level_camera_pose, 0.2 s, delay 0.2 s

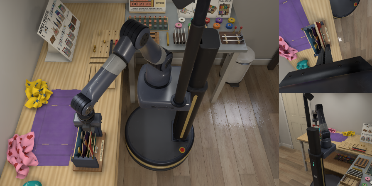R -219 1004 473, -2 100 0, 100 2 -2, 3. Base. Camera 1293, 0 83 56, 100 0 0
R445751368498600500600502498003 B500500500

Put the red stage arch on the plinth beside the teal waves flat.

R445753368498600500600502498000
